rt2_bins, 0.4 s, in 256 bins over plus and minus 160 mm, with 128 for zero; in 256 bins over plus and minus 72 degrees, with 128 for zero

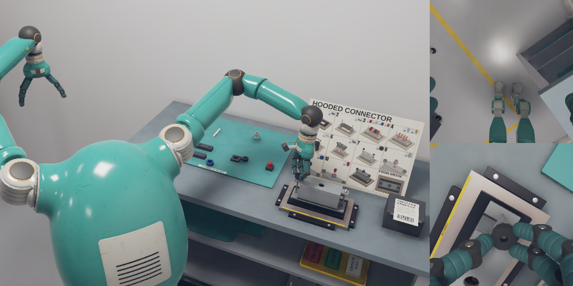R -79 -641 122, 1 1 -100, 95 -31 0, 16, tips 0 -16 145, 12 19 146, -12 15 146. L 552 98 274, 0 0 -100, 0 -100 0, 126, tips 0 75 145, 12 -74 147, -12 -74 147. Base. Camera -999 208 1031, 73 -40 -55, -46 -89 4

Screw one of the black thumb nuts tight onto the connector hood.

0 128 130 128 128 129 53 252 128 131 127 128 126 127 128 127 127 128 128 128 128 128 128 0 128 128 128 128 128 128 128 128 128 128 128 128
